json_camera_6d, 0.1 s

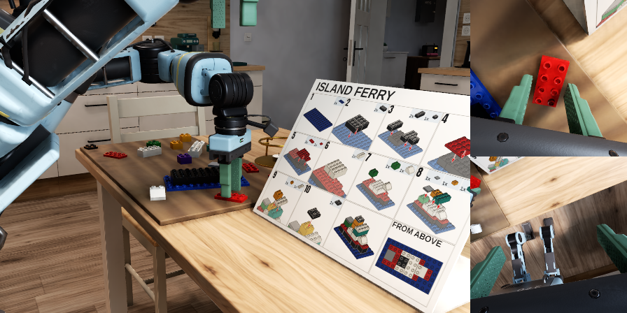R -5 -193 638, 0 97 25, 35 23 -91, 110. L -9 68 974, 0 97 24, -41 22 -88, 39. Base. Camera 341, 0 -97 -25
{"right": {"position": [-0.005, -0.193, 0.638], "rotation": [0.937, -0.083, 0.341, 0.350, 0.233, -0.907], "gripper": 0.110}, "left": {"position": [-0.009, 0.068, 0.974], "rotation": [0.912, 0.101, -0.398, -0.411, 0.222, -0.884], "gripper": 0.039}, "base": [0.000, 0.000, 0.000]}

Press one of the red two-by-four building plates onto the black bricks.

{"right": {"position": [-0.005, -0.193, 0.638], "rotation": [0.937, -0.083, 0.340, 0.350, 0.233, -0.907], "gripper": 0.110}, "left": {"position": [-0.009, 0.071, 0.974], "rotation": [0.912, 0.100, -0.398, -0.411, 0.223, -0.884], "gripper": 0.039}, "base": [0.000, 0.000, 0.000]}
